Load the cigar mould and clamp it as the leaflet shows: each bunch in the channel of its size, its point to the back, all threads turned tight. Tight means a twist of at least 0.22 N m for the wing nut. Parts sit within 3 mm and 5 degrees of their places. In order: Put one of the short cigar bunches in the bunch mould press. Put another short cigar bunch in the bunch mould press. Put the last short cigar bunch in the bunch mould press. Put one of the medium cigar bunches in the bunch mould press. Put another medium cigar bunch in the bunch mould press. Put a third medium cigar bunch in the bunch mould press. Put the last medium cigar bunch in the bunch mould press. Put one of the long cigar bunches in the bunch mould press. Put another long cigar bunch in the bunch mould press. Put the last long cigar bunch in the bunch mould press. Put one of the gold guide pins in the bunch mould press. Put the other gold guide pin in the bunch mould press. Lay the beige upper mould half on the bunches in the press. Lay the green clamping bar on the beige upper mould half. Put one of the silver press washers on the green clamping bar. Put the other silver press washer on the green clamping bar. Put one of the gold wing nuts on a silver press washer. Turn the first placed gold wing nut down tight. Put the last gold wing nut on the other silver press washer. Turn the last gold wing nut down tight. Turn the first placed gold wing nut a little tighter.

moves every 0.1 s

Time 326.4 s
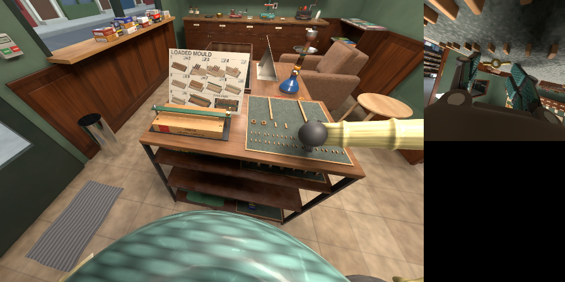C548 R616614371562550560430500572063e664529272

R499500500500499501481
hold
R500500500500500500500
hold
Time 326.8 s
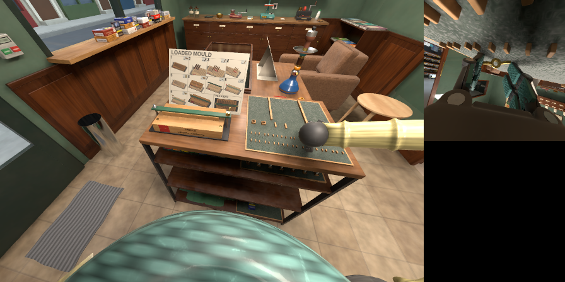C548 R616614371561550561430499571050e665529272

hold
R500501500
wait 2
R500497500499500500500
R501493500498500501500
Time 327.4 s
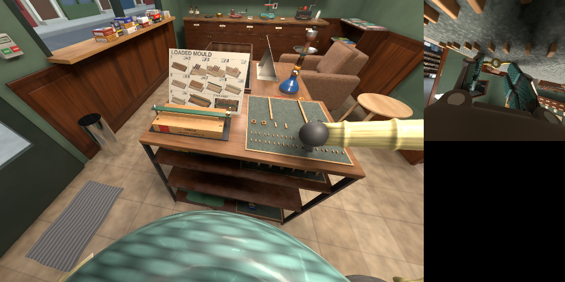C548 R616614371562550561430500571050e665529272

R502484501495500504500
R503478502491501509500
R505482504484501516500e513513474
R508490506478500522500e515523477
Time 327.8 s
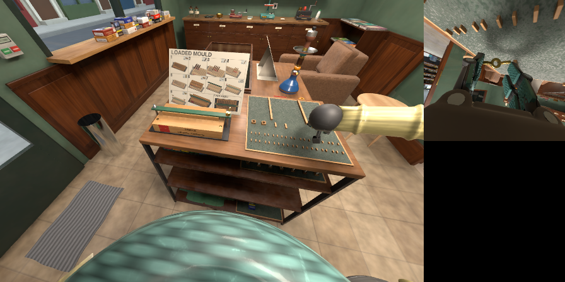C548 R618606372554566552431501572050e668530263

R511497507475500526500e509513486
R509499507475500527500e502504498
R506500507474500527500e498501509
R507503507472500528500e496502518
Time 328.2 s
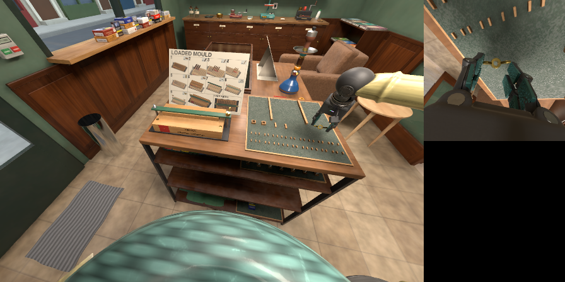C548 R621606375521596520430500572050e670533262

R509506507471500529500
R508511507474500527500
R506516505479500522500
R504515503486500514500
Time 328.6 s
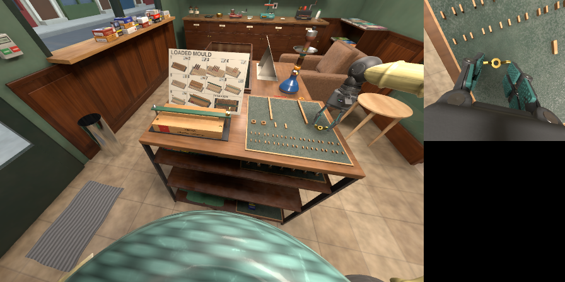C548 R624609378485598486430500572050e666536274

R502511501492500507500
hold
hold
hold
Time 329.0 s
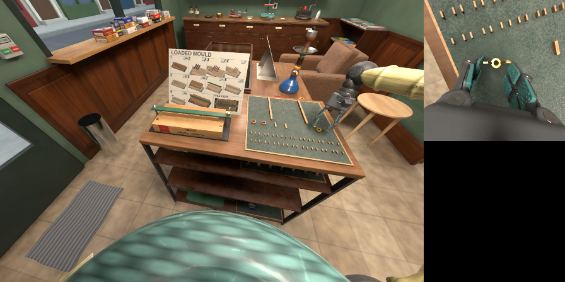C548 R625613379476594476430500572050e666537277

hold
hold
R499501500
R498502500500500501500
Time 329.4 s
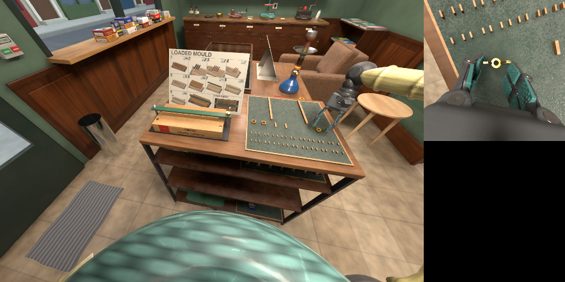C548 R625613379476594476430501572050e666537277

R499503500
R500504500
R499504500
R499499500
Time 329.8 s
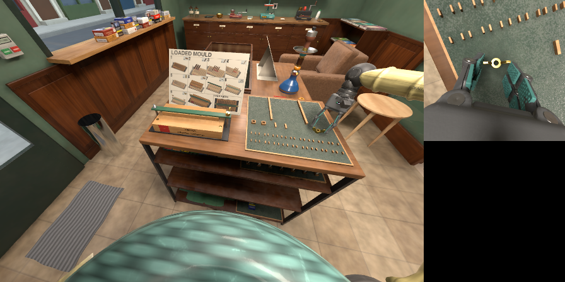C548 R625614379475594476430500572050e666538278

hold
hold
hold
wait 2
R499499499500500500517
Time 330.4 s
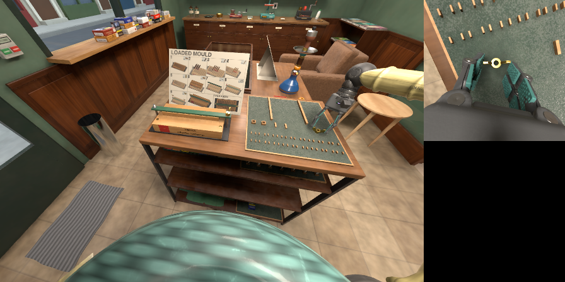C548 R625614379475594476430500572050e666538277

hold
hold
hold
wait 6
R499496500
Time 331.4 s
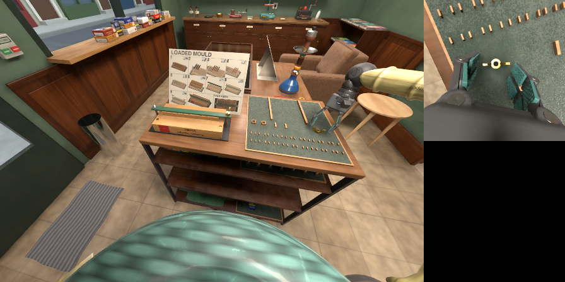C548 R625614378475594476430500572067e666538277

R499490500500499499500
R499481500501493499500
R498476499502486498500
R497479498504474497500
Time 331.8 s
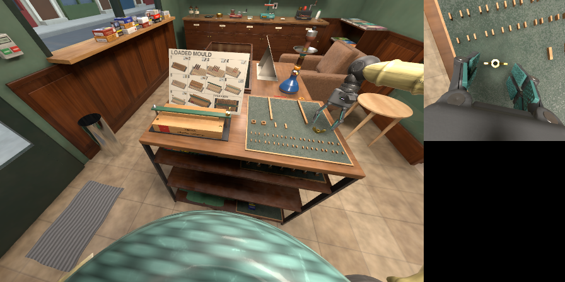C548 R625607378479595475423500564067e665535277

R497486498506463496473
R497494498508455497500
R497498498509451498500
R497499497509450500500
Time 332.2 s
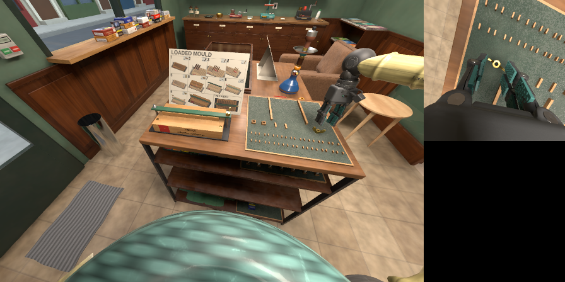C548 R624604377499598480400500503040e665533277

R497499497509450501500e510511484
R497500498508450503500
R497500498507452505500
R496499498506460505500
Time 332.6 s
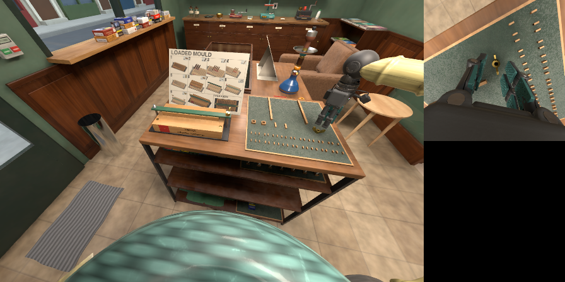C548 R623604377505600493420500441040e669538270

R497499498504469504500
R498500499502481503500
R498500500501491502500
hold
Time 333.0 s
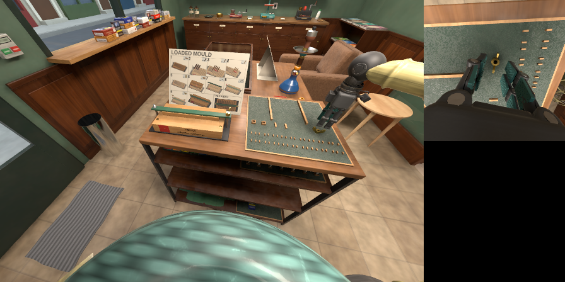C548 R622604376500600500450500413040e670541266

hold
R500500499500500500500
R500500500
hold
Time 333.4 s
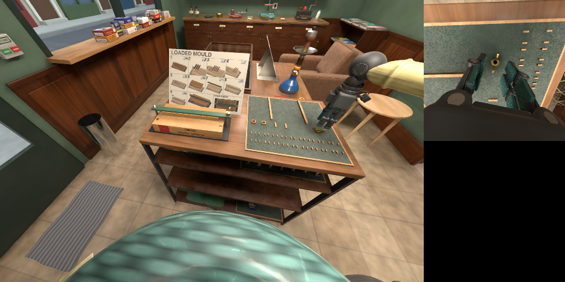C548 R622604376500600500451500413040e671541266

R499499500
hold
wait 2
R499504499500499500478
R498510498500498500500
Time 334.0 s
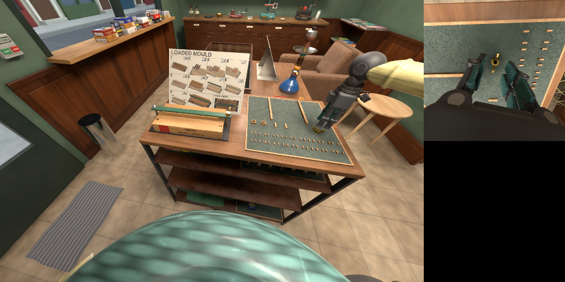C548 R622604376500600500451500413040e671541266

R498516498500497500500
R499520499
R499517499500499500500
R500510500
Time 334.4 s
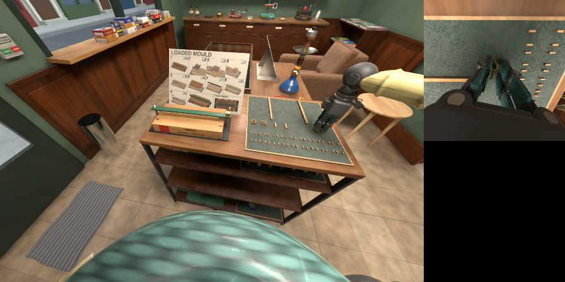C548 R622612375500600500454500411018e671543266

hold
R499500500
R499500499500500500482
hold
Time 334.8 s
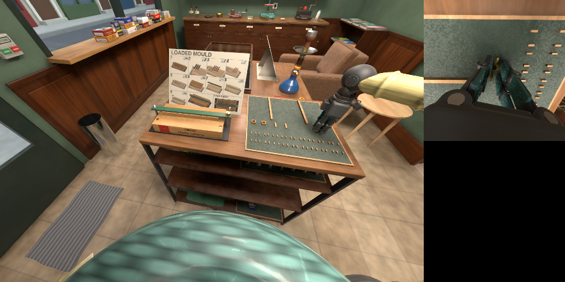C548 R622613375500600500454500411018e671544266

hold
R499499500
hold
hold
R498497501500499500500
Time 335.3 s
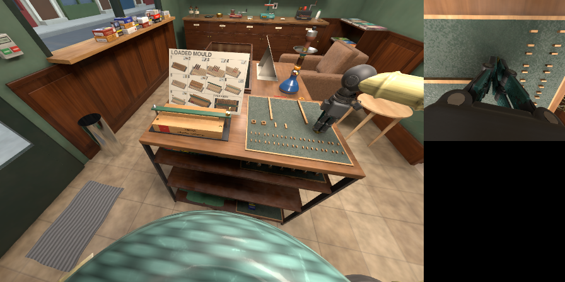C548 R622613375500600500454500411004e671544266

R494492501500498500500
R485482502500496500500
R475471504500493500500
R463460506500489499500e488481519
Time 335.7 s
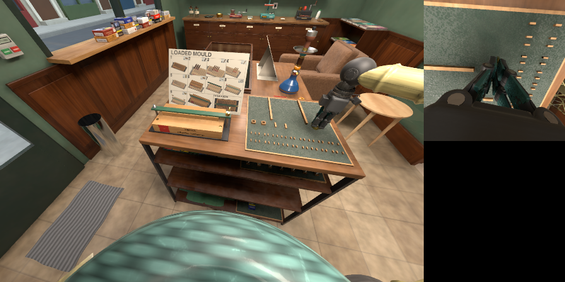C548 R616606376500600500460500408004e669540269

R453454507500485500500
R446456508499483500500
R443462509499482500500
R441474510500482500500
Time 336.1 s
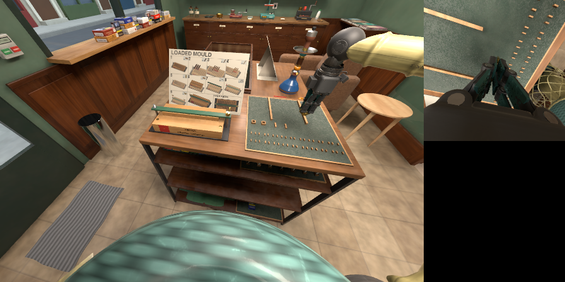C548 R594587380501600500484500401004e661528281

R441485509500482501500
R442494509500482501500e475488534
R442498510500481501500e474491535
R442501509500481501500e471491536
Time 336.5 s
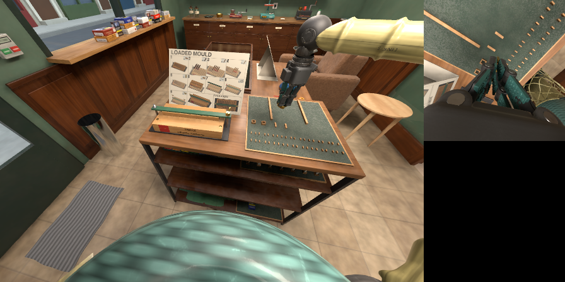C548 R571583383501600500508500400004e649521296

R442500509500482501500e470492535
R442500509500482500500
R442501510500482500500
R442501509500482501500
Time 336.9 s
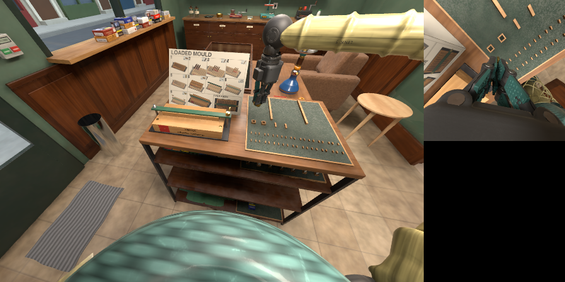C548 R543583388501600499539499408004e634517312

R442500509500482501500
R443500509501481501500
R442501509501481501500
R443500509500482501500
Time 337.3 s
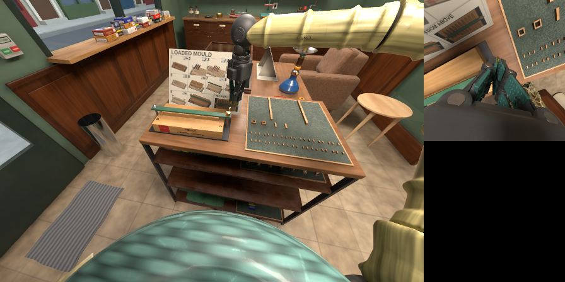C548 R518584392500600499563499422004e617516326

R442500509500482500500
R442500509501482500500
R442500509501482501500
R443500509500482501500
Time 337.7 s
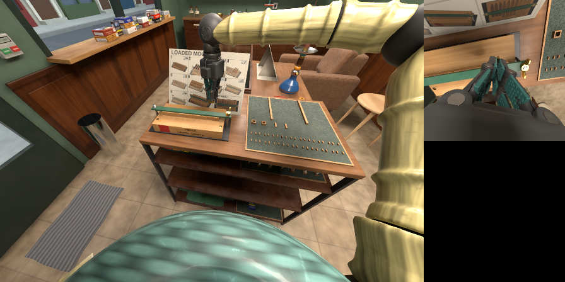C548 R492583396501600499582499443004e597517338

R443501509500482500500
R443501509501482500500
R443501509501482501500
R443501510501482501500
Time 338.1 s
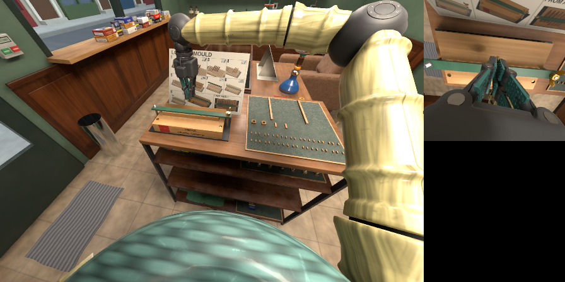C548 R470584399501600499593499464004e574520347

R443502510501482500500
R443504509501482500500
R444505509501482501500
R447506509500482501500
